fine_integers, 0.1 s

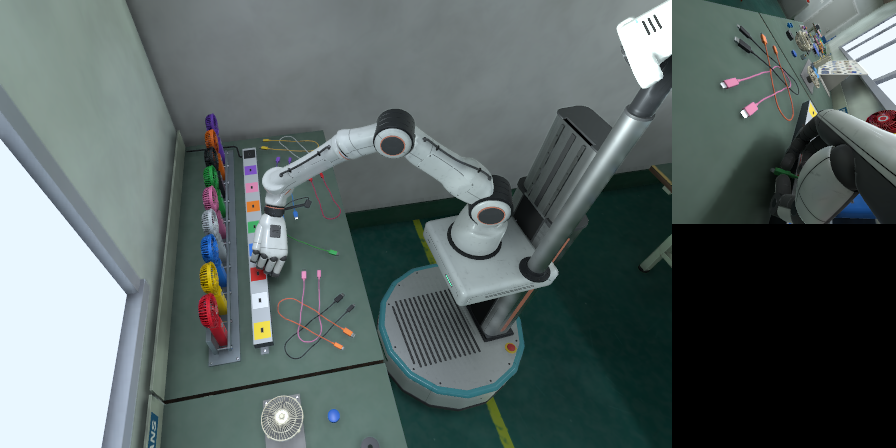R 720 -120 9, 37 2 -93, 6 100 5, 0, tips 24 51 154, 26 80 156, 9 62 99, -14 58 88, -31 56 79. Base. Camera 675 661 1137, -15 -62 -77, -97 24 -1
72042,-11956,914,971,27657,497,0,2384,5077,15403,2627,8012,15586,924,6171,9870,-1410,5819,8787,-3070,5630,7945,0,0,0

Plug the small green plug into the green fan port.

72152,-11895,459,989,27679,494,12,2384,4877,15402,2527,8112,15586,922,6171,10021,-1424,5826,8848,-3067,5633,8063,-15,-11,1
